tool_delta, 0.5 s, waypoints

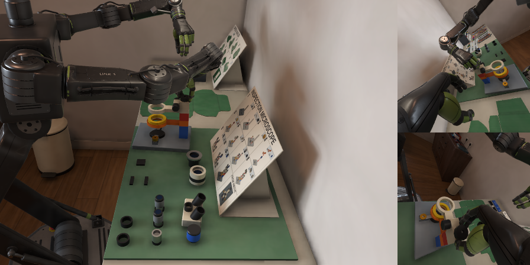R -20 562 1132, 0 100 -1, -72 0 70, 34, tips 15 21 124, 24 70 125, 7 69 125, -10 40 67, -22 39 60. L -49 465 1366, 7 98 -17, -38 18 91, 51, tips 15 -14 124, 24 -80 125, 6 -80 125, -10 -41 66, -21 -39 59. Base. Camera 778, 3 54 84, 100 -6 0

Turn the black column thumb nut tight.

R499500500501500530480t501519496i499490497m499491497r500500494l501501495 L500500500500500500501t500500500i500500500m500500500r500500500l501500500 B500500500
